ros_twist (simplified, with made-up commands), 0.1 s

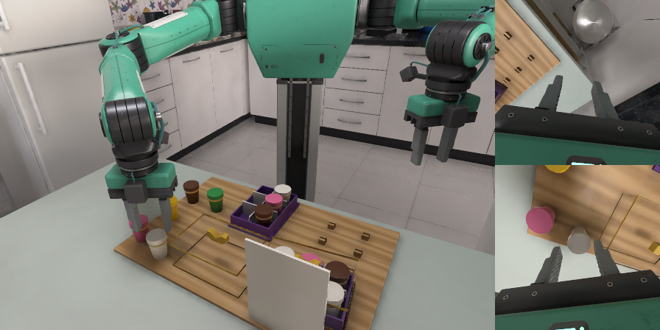R 756 -240 84, 1 0 -100, -15 99 0, 49. L 585 280 171, 1 0 -100, -34 94 0, 45. Base. Camera 1206 45 469, -86 -18 -47, -18 98 -4

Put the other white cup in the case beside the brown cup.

right_twist: {linear: {x: 0.004, y: 0.005, z: -0.075}, angular: {x: 0.00, y: 0.00, z: 0.00}}
right_gripper: {position: 0.049}
left_twist: {linear: {x: 0.000, y: 0.000, z: 0.000}, angular: {x: 0.00, y: 0.00, z: 0.00}}
left_gripper: {position: 0.045}
cmd_vel: {linear: {x: 0.000, y: 0.000}, angular: {z: 0.00}}
